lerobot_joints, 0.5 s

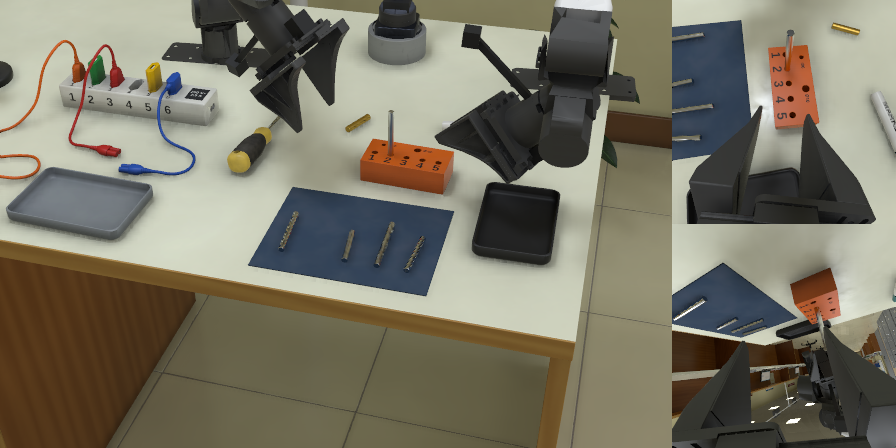R joints 27 8 107 31 62 -31, 393 -60 102, 22 65 -73, -93 37 5, 75. L joints 3 33 85 73 45 64, 408 133 99, -18 -69 -70, -92 36 -12, 42. Camera 1526 219 776, -78 -17 -60, -20 98 -2
{"right_j1.pos": 27.1, "right_j2.pos": 8.2, "right_j3.pos": 106.9, "right_j4.pos": 30.5, "right_j5.pos": 61.6, "right_j6.pos": -30.7, "right_grip.pos": 100, "left_j1.pos": 3.1, "left_j2.pos": 33.5, "left_j3.pos": 85.4, "left_j4.pos": 72.8, "left_j5.pos": 45.4, "left_j6.pos": 64.1, "left_grip.pos": 56}

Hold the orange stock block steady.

{"right_j1.pos": 33.1, "right_j2.pos": 10.0, "right_j3.pos": 111.9, "right_j4.pos": 20.6, "right_j5.pos": 56.3, "right_j6.pos": -37.0, "right_grip.pos": 100, "left_j1.pos": 4.6, "left_j2.pos": 36.4, "left_j3.pos": 87.5, "left_j4.pos": 71.2, "left_j5.pos": 38.1, "left_j6.pos": 74.5, "left_grip.pos": 56}
